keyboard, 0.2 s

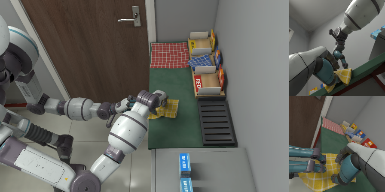R -10 1099 787, 1 100 2, 53 -3 85, 47, tips 21 24 153, 30 92 154, 6 92 155. L -86 1105 790, 97 22 -8, -22 97 2, 22, tips 21 -37 153, 30 -79 155, 6 -79 155. Base. Camera 1125, -6 78 62, 100 8 0

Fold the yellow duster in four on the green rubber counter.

R> f1 L> x1
